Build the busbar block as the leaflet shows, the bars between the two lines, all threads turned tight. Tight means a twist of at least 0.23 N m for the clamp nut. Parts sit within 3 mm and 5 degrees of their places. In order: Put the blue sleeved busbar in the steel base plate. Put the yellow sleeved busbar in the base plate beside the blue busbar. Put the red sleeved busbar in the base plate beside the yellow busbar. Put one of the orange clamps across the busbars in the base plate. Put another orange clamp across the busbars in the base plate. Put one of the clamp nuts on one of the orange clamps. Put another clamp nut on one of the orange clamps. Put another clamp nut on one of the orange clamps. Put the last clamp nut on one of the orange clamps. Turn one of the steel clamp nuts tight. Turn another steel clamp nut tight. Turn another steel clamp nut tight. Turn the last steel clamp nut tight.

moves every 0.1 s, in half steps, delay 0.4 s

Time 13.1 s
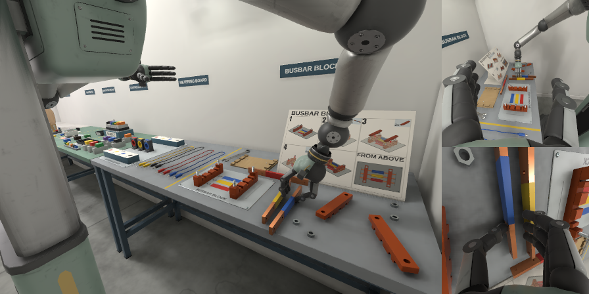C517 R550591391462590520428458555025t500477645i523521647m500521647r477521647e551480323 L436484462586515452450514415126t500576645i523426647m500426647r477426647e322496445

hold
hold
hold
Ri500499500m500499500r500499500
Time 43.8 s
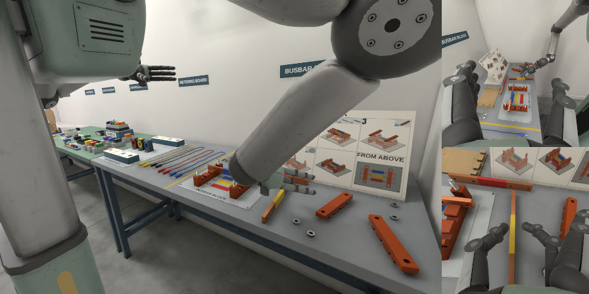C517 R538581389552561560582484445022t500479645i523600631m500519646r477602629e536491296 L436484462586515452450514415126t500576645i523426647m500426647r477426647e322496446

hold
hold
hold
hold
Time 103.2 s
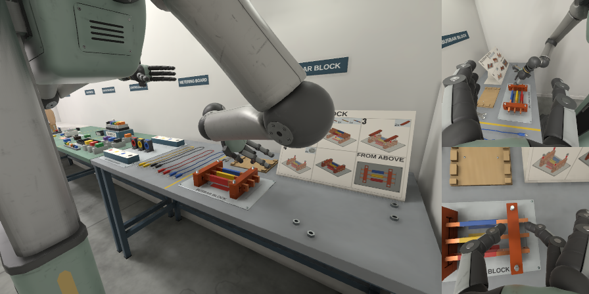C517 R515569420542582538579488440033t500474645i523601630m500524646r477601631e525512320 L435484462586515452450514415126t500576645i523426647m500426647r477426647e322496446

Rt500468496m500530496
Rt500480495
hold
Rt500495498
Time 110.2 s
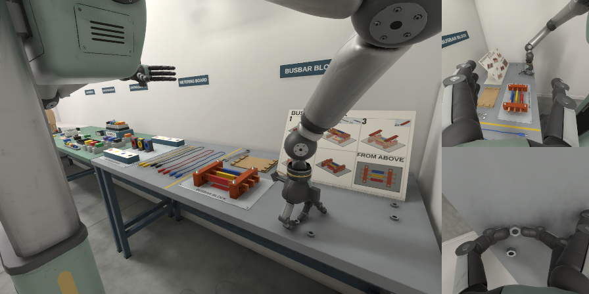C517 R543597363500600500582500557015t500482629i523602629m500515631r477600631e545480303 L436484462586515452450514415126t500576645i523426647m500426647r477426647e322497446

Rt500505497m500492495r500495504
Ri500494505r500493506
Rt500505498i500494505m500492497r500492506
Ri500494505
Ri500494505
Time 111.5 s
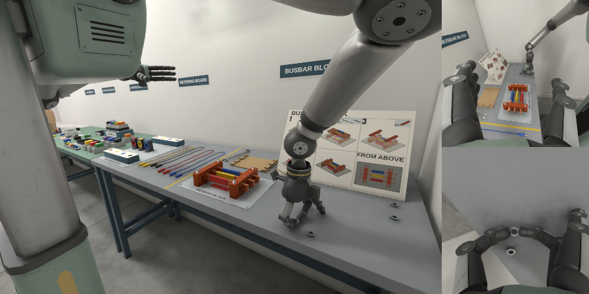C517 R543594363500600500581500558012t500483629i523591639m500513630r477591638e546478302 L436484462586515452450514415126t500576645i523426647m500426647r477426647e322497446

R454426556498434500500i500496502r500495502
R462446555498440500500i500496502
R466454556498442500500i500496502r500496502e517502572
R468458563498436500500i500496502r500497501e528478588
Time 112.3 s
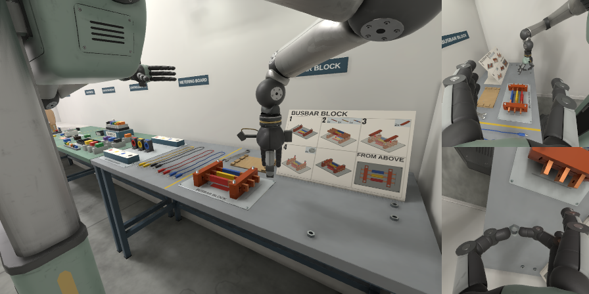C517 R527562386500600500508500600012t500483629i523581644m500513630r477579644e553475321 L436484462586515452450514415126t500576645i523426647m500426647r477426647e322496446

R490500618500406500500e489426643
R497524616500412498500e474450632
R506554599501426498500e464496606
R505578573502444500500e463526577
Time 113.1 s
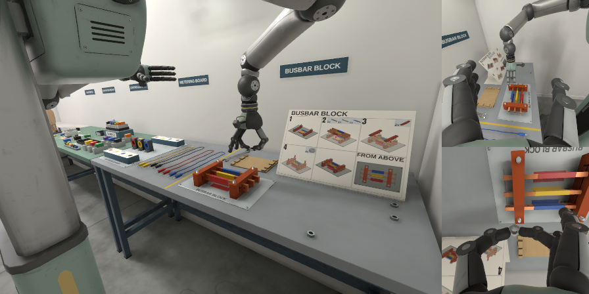C517 R522565427501600499412501547012t500483629i523580645m500513630r477578645e549459371 L435484462586515452450514415126t500576645i523426647m500426647r477426647e322497445

hold
hold
hold
hold
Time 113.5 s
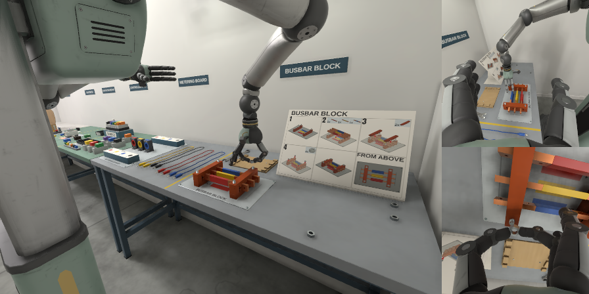C517 R522577431501600500407501537012t500483629i523580645m500513630r477578645e546465374 L436484462586515452450514415126t500576645i523426647m500426647r477426647e321497445

hold
R501500496
R503504497
R505508497
R507508496500500502500
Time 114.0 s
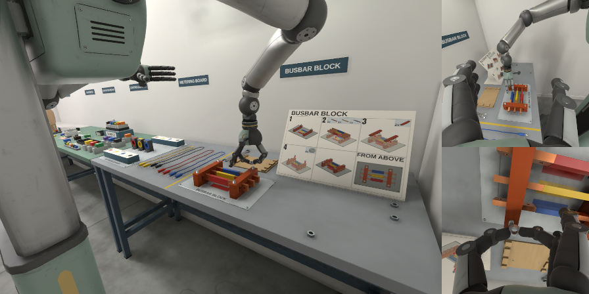C517 R522577431501600500407501538012t500483629i523580645m500513630r477578645e547465374 L435484462586515452450514415126t500576645i523426647m500426647r477426647e321497445

R507508496
R505508497
R501510498
R500510498
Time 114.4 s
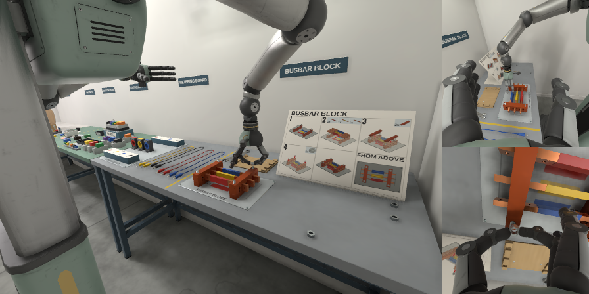C517 R523579431500600500407500538012t500483629i523580645m500513630r477578645e546466374 L435484462586515452450514415126t500576645i523426647m500426647r477426647e321497445

R499510496
R500498498
hold
hold
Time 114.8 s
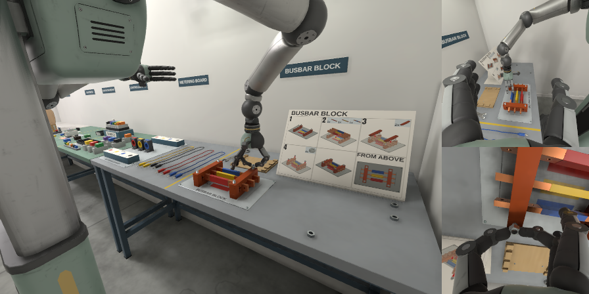C517 R524581431500600500407500538011t500484628i523580645m500513630r477578645e546467374 L435484462586515452450514415126t500576645i523426647m500426647r477426647e322497445

hold
hold
hold
R499500494500508500500
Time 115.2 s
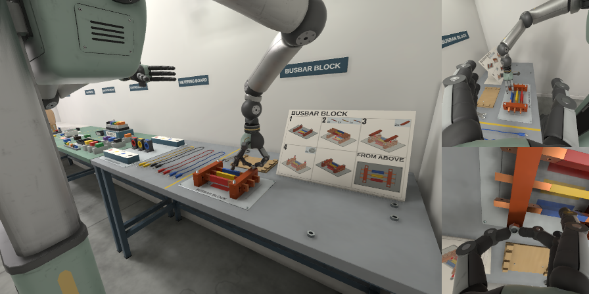C517 R524581431500600500407500538011t500484628i523580645m500513630r477578645e546467374 L435484462586515452450514415126t500576645i523426647m500426647r477426647e322497445

R499502494500522500500
R501502498500548500500
R504502501500572502500
R504502499500586502500
R503504497500590500500e496522493
R503504495500588500500
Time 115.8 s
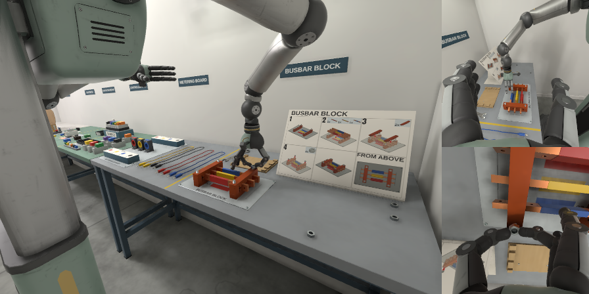C517 R524581431500600500416500554011t500484628i523580645m500513630r477578645e546469373 L435484462586515452450514415126t500576645i523426647m500426647r477426647e322497445

R501502496500578500500
R501502496500548500500
hold
hold
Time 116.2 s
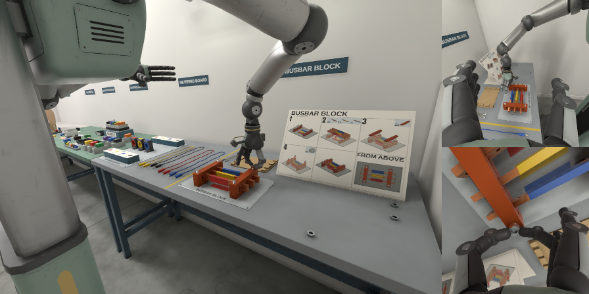C517 R524581431500600500466500594011t500484628i523580645m500513630r477578645e546473370 L435484462586515452450514415126t500576645i523426647m500426647r477426647e322497445

hold
hold
R501500498i500498500m500490494
R501498498
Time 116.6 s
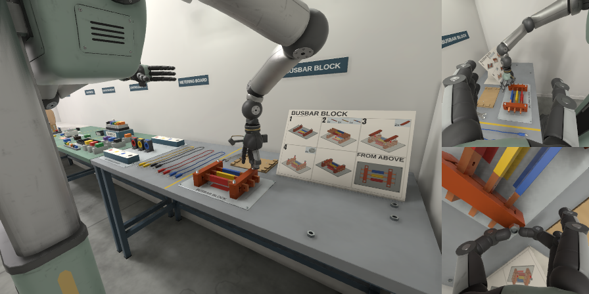C517 R524581431500600500486500599011t500484628i523579645m500513630r477578645e546475369 L435484462586515452450514415126t500576645i523426647m500426647r477426647e322497445

R501496498
hold
hold
hold
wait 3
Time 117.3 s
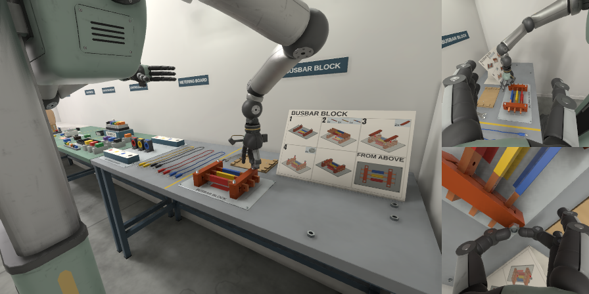C517 R524581431500600500486500599013t500482629i523578645m500514630r477578645e546475369 L435484462586515452450514415126t500576645i523426647m500426647r477426647e322497445

Rt500504498m500493496
Rt500501500m500497499
Rt500499500m500501500
hold
Rt500499500m500501500
Rt500498500m500501500
Rt500496500i500503499m500504500r500503499
Rt500492500i500510495m500509500r500510495
Rt500494500i500514493r500517491
Rt500497500i500514492m500505500r500516490
Ri500513492r500514490
Ri500512491r500509493
Rr500507494
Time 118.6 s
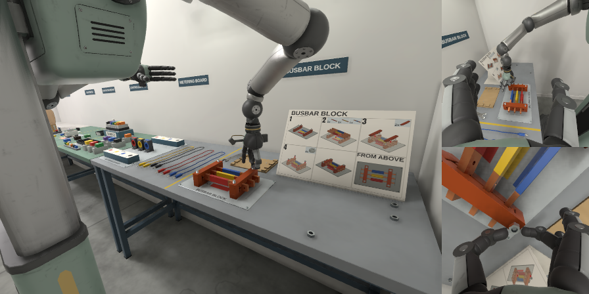C517 R525581431500600500486500599025t500477629i523585641m500520630r477586641e546475369 L436484462586515452450514415126t500576645i523426647m500426647r477426647e322497445

hold
Ri500504497r500502498
R499494496
R500488492500504502500i500503497
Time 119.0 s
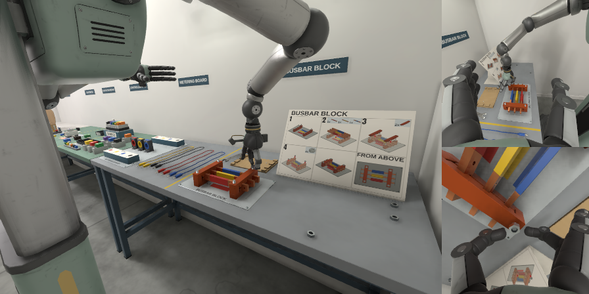C517 R525581431500600500486500599028t500476628i523600632m500522631r477601631e546475369 L435484462586515452450514415126t500576645i523426647m500426647r477426647e322497445

R509476463500514502500
R522470429500526500500
R533476397500538500500e537482407
R535490380500544500500e533484389
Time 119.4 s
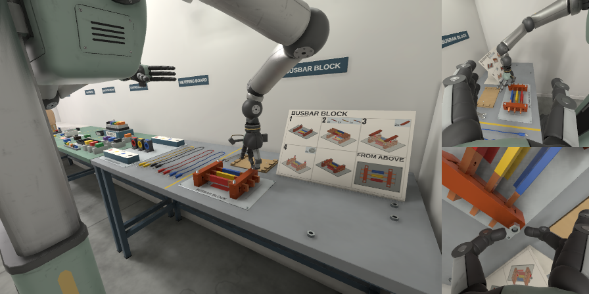C517 R524580430500600500487500599028t500476629i523602629m500522631r477602629e546474368 L435484462586515452450514415126t500576645i523426647m500426647r477426647e322497445

R537502374500546500500e525488381
R538508376500546500500e516488379
R536512376500546502500e506484381
R536514376500546502500e498478383
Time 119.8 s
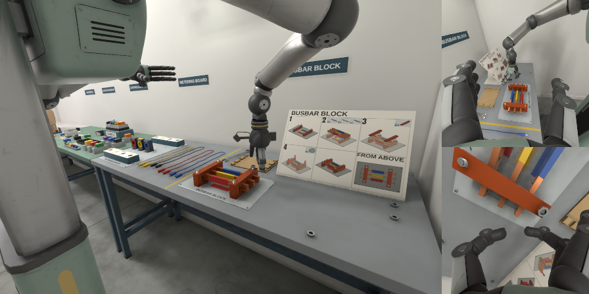C517 R530575411500600500513500599028t500476629i523603629m500522631r477602629e554471349 L436484462586515452450514415126t500576645i523426647m500426647r477426647e321496445

R536518376500546500500
R534524378500546500500
R533530383500544500500
R532536387500540500500
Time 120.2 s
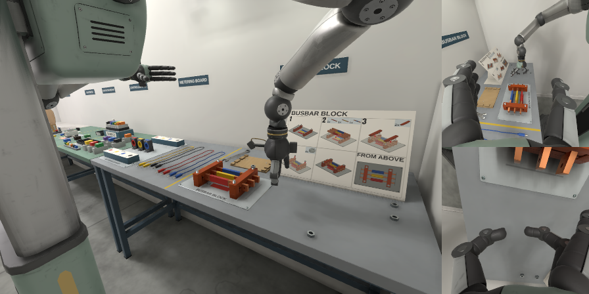C517 R540578380499600500550500586028t500476629i523603629m500522631r477602629e556467322 L436484462586515452450514415126t500576645i523426647m500426647r477426647e322496445

R524544412500532500500
R518548438500524500500
R509534469
R502518489
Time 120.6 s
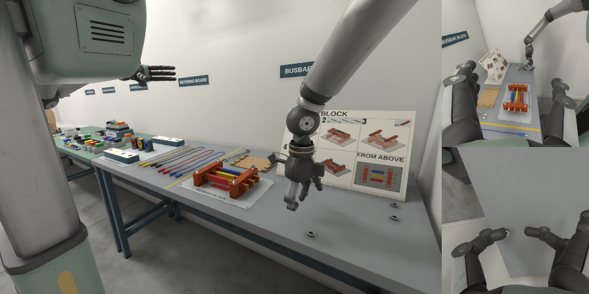C517 R546584358499600500573500569028t500476629i523603629m500522631r477602629e551463302 L436484462586515452450514415126t500576645i523426647m500426647r477426647e322496446

R498506500
hold
hold
R498498499500502500500
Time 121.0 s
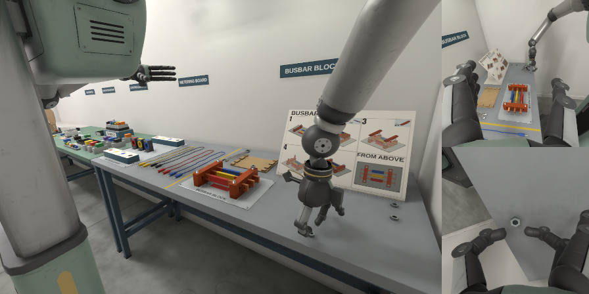C517 R549592350499600500580501560028t500476629i523603629m500522631r477602629e550463299 L436484462586515452450514415126t500576645i523426647m500426647r477426647e322496446

hold
hold
hold
hold
R498500500
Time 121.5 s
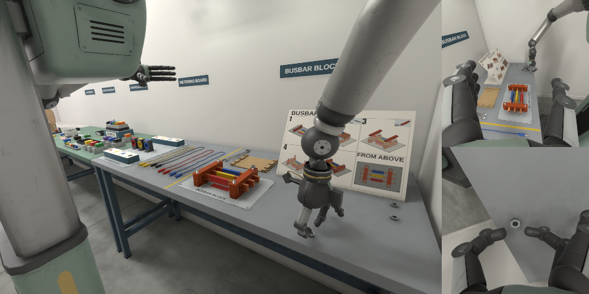C517 R548592350499600500580501560028t500476629i523603629m500522631r477602629e550464299 L436484462586515452450514415126t500576645i523426647m500426647r477426647e322496446

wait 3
R498500500500498500500
R498506500500494500500
R496510501500490500500
R496510501501490498500
R496508501501492498500
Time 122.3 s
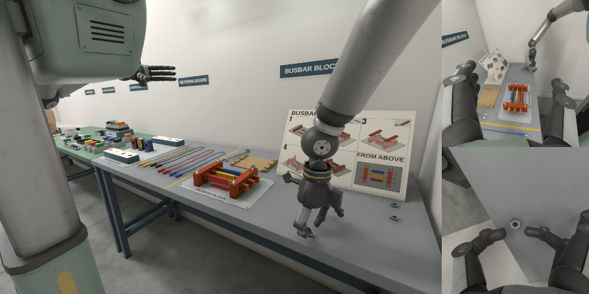C517 R548592350499600500579501561028t500476629i523603629m500522631r477602629e550464300 L436484462586515452450514415126t500576645i523426647m500426647r477426647e322496446

R496510501500494500500
R498510500
R500510500
R500510500
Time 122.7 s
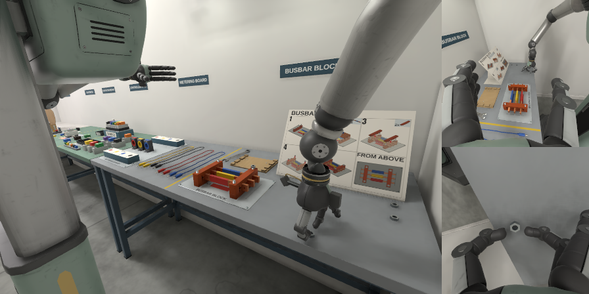C517 R548595351500600500575500566028t500476629i523603629m500522631r477602629e550465301 L436484462586515452450514415126t500576645i523426647m500426647r477426647e322496446

R498510499
R498498499
hold
hold
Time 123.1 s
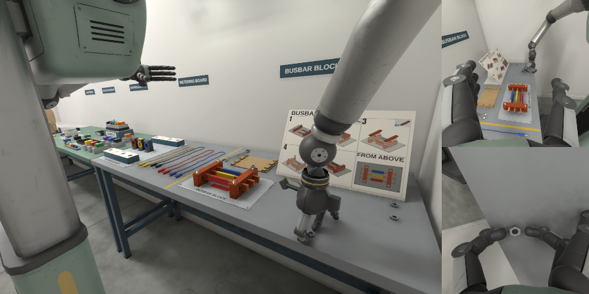C517 R548597351500600500575500566028t500476629i523603629m500522630r477602629e550467302 L436484462586515452450514415126t500576645i523426647m500426647r477426647e322496446

hold
hold
hold
hold
R500500498t500504500m500496500
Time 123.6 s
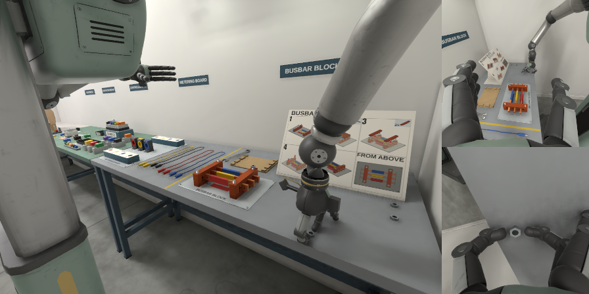C517 R548597351500600500575500566028t500476629i523603629m500522630r477602629e550467302 L436484462586515452450514415126t500576645i523426647m500426647r477426647e322496446

R500502498t500505500m500495500
hold
Rm500495501
Rt500502501m500496501
Rt500502501m500495501
Rt500503500m500495500
R498498500t500504500m500495500
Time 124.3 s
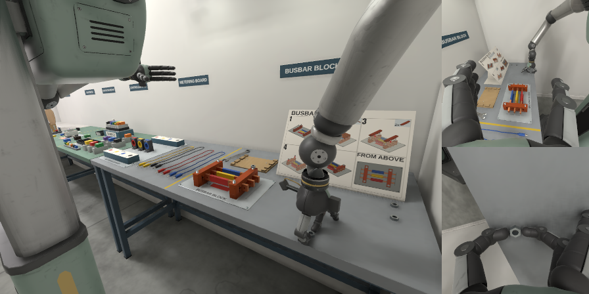C517 R548597351500600500575500566019t500481628i523603629m500517630r477602629e550467302 L436484462586515452450514415126t500576645i523426647m500426647r477426647e322496446

R493482504500494500500t500501499i500499501m500497498r500500501
R486462512500482500500t500502498i500495504m500494496r500497503
R472444529500460500500t500504497i500494505m500491494r500494505
R454434548500436498500i500494505r500494505
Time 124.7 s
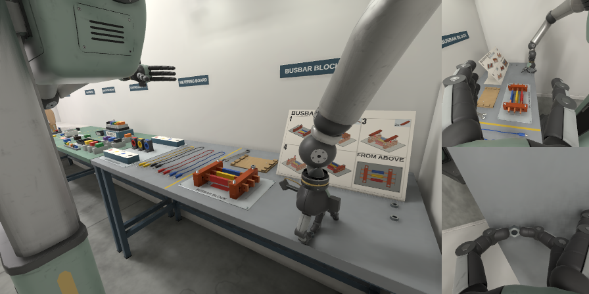C517 R548597351500600500575500566014t500482629i523603629m500513631r477602629e550467302 L436484462586515452450514415126t500576645i523426647m500426647r477426647e322496446

R441434564500420498500t500506497i500494505r500494505
R433440572498408500500i500494505m500492496r500494505
R433450572498406500500i500493505r500493505e518512566
R434454574500404498500i500493504r500493505e517514578
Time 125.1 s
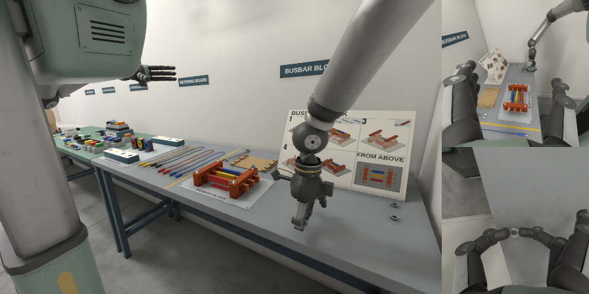C517 R542586357500600500553500585012t500482629i523598633m500512630r477598633e551464302 L436484462586515452450514415126t500576645i523426647m500426647r477426647e322496446

R433462572500406498500i500493504r500494504e515516587
R431468572498406500500i500493504r500494503e511518598
R433474572498406500500i500493504r500496502e505518606
R432480574500406500500i500493504r500497502e498516610
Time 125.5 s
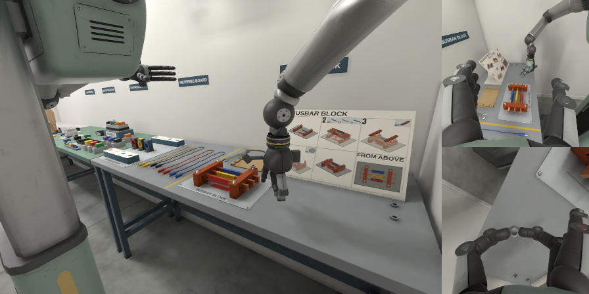C517 R528575373500600500484500599012t500483628i523590639m500512630r477591639e554466314 L436484462586515452450514415126t500576645i523426647m500426647r477426647e322496446

R433494572500408500500i500494503r500495502e491512613
R438508567500412498500e485502617
R451530553500430500500r500498501e480510593
R467544533500456500500i500498501r500496501
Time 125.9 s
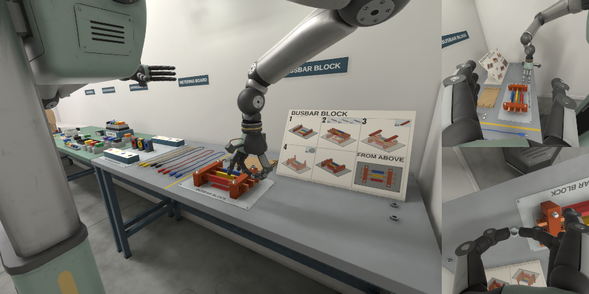C517 R513569390500600500422500563012t500483628i523582643m500512630r477585642e556470337 L436484462586515452450514415126t500576645i523426647m500426647r477426647e322497446

R482538512500476500500
R496520501
hold
R501502498
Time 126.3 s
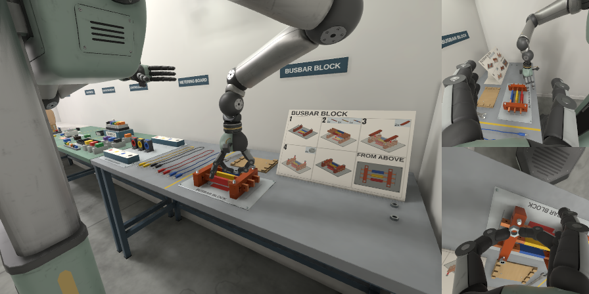C517 R502575402500600499401500516012t500483628i523579645m500512630r477581644e551473356 L435484462586515452450514415126t500576645i523426647m500426647r477426647e322497446

hold
hold
hold
hold
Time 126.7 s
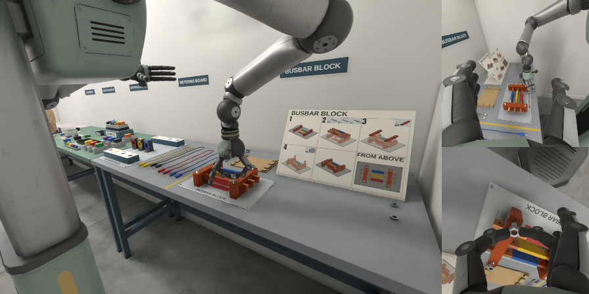C517 R502578402500600500401500512012t500483628i523578645m500512630r477577645e551474357 L436484462586515452450514415126t500576645i523426647m500426647r477426647e322497445

hold
hold
hold
R501500496
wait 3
R500500498
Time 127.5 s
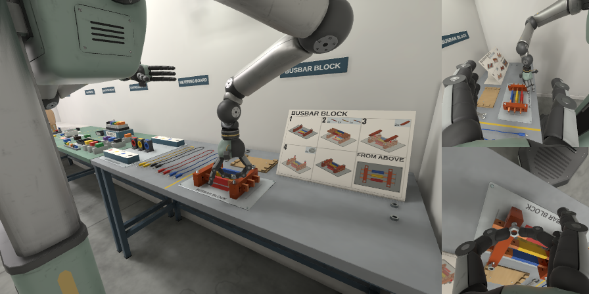C517 R502578402500600500401500512012t500483628i523578645m500512630r477577645e551474357 L435484462586515452450514415126t500576645i523426647m500426647r477426647e322497445

R502506500
R502510500
R501510498
R500510498
R500510498
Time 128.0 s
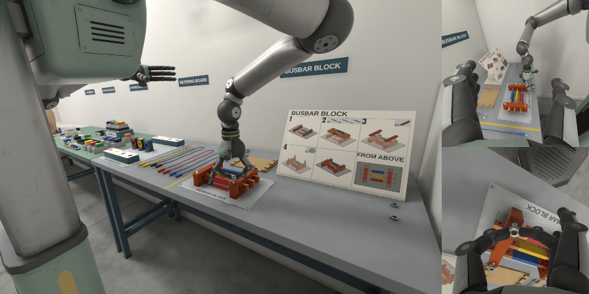C517 R502579402500600500401500512012t500483628i523578645m500512630r477577645e551475357 L435484462586515452450514415126t500576645i523426647m500426647r477426647e322497445

R500512498
R501512498
R500498498
hold
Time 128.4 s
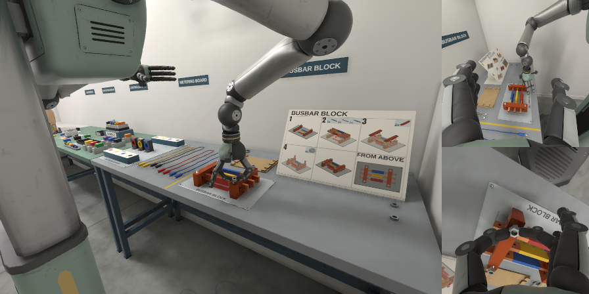C517 R502581402500600500401500512012t500483628i523578645m500512630r477577645e550476357 L435484462586515452450514415126t500576645i523426647m500426647r477426647e322497445

R501498498
hold
hold
hold
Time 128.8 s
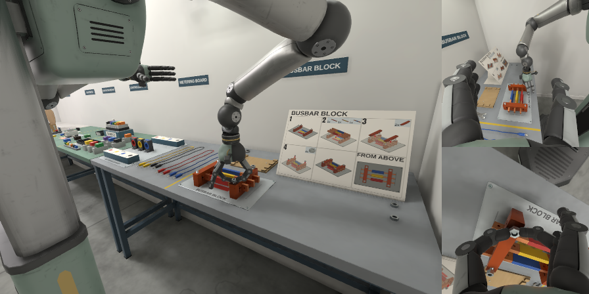C517 R502581402500600500401500512012t500483628i523578645m500513630r477577645e550476357 L436484462586515452450514415126t500576645i523426647m500426647r477426647e322497446

R501498496502510501500
R501500494502522501500
R501502498500546500500
R502502501500572500500
R502500501500586500500
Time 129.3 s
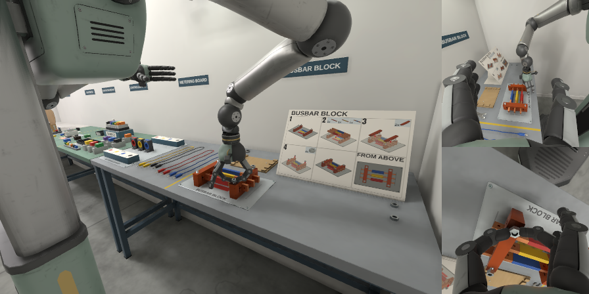C517 R502581402500600500401500515012t500483628i523578645m500513630r477577645e550476356 L435484462586515452450514415126t500576645i523426647m500426647r477426647e322497445

R502500500500590502500e496512493
R503502497500588502500
R503500497500578500500
R503500497500546500500
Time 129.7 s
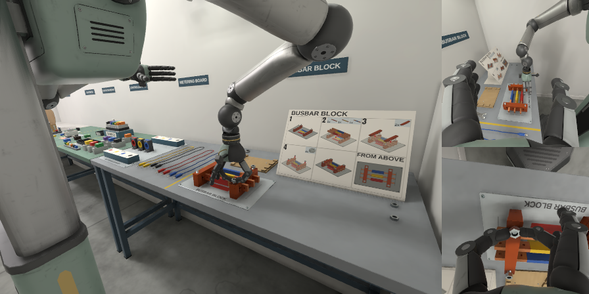C517 R502582403500600500419500559012t500483628i523578645m500513630r477577645e549479354 L435484462586515452450514415126t500576645i523426647m500426647r477426647e322497445

R503500497500514500500
hold
hold
hold
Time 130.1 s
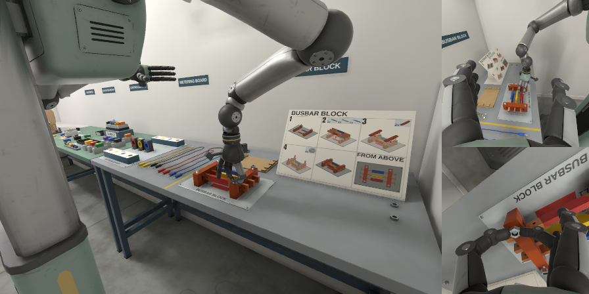C517 R502582403500600500460500592012t500483628i523578645m500513630r477577645e549481353 L435484462586514452450514415126t500576645i523426647m500426647r477426647e322497446

hold
R501496498
R501494498
hold
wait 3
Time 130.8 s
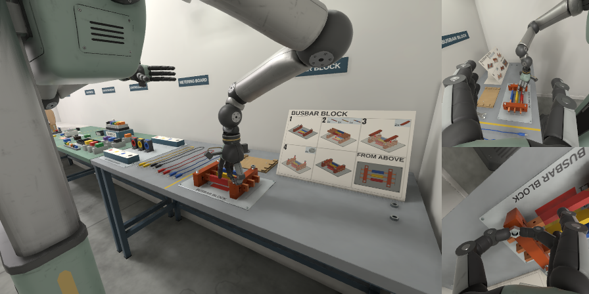C517 R502581403500600500461500592012t500483628i523578645m500513630r477577645e549481353 L435484462586515452450514415126t500576645i523426647m500426647r477426647e322497446

hold
R501500498500500500500
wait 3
R501500498500500500500
hold
hold
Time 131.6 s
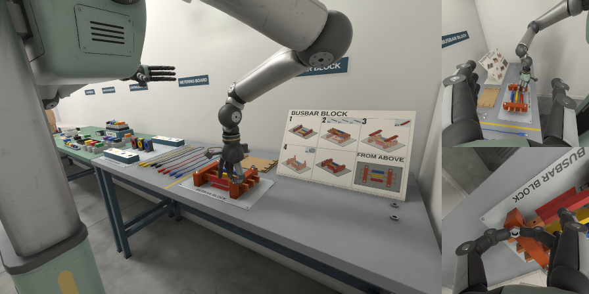C517 R502581403500600500462500592012t500483628i523578645m500513630r477577645e549481353 L435484462586515452450514415126t500576645i523426647m500426647r477426647e322497446

hold
R501498498t500503499m500493497
R501496498t500501499m500498499
R503496497502496500500t500499500m500501500
hold
Rt500499500
R500498498t500498500m500500499
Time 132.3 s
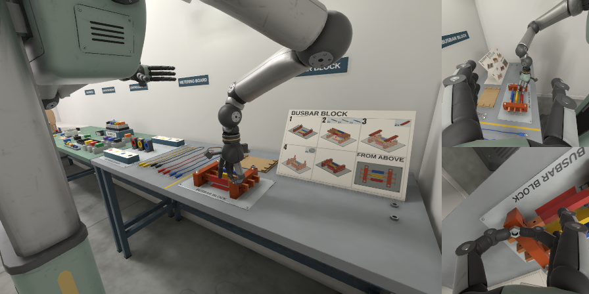C517 R502581403500600500462500593013t500483628i523578645m500514631r477577645e549481353 L435484462586515452450514415126t500576645i523426647m500426647r477426647e322497446

Rt500496500i500503499m500503499r500503499
Rt500495500i500511494m500506499r500511495
Rt500497501i500516490m500506500r500517491
Rt500498501i500517489m500503500r500517490
Ri500513491r500514490
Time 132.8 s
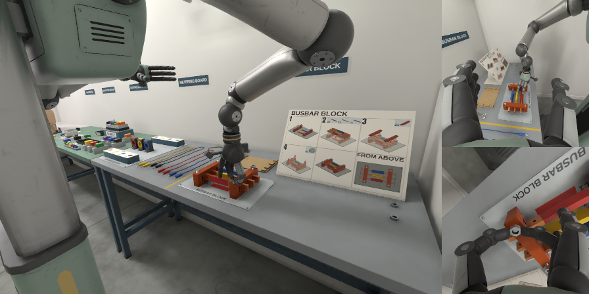C517 R503581403500600500461500592017t500481628i523578645m500516631r477578645e549481353 L436484462586515452450514415126t500576645i523426647m500426647r477426647e322497446

Ri500509493r500510493
R500498498i500507495
R500494498r500504497
R501486496
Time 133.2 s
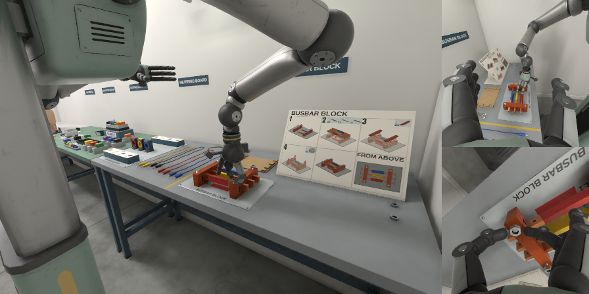C517 R503581403500600500461500592025t500478629i523595635m500521630r477596635e549481353 L436484462586515452450514415126t500576645i523426647m500426647r477426647e322497445

R512466489i500501499r500501499
R526450479e524454480
R548450460e531438458
R567458445r500502498e530446427
